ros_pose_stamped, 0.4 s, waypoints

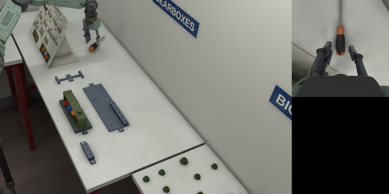R 872 6 862, 9 2 -100, 30 -95 0, 50. Base. Camera -321 -1193 1921, 63 41 -66, 61 -79 9
pose: {position: {x: 0.8715, y: 0.0058, z: 0.8622}, orientation: {x: -0.987, y: -0.154, z: -0.044, w: 0.005}}
gripper: {position: 0.0500}
base: {forward: 0.0000, left: 0.0000, turn_left: 0.000}

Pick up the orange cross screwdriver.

pose: {position: {x: 0.8717, y: 0.0062, z: 0.8232}, orientation: {x: -0.987, y: -0.154, z: -0.045, w: 0.005}}
base: {forward: -0.0001, left: 0.0000, turn_left: 0.000}
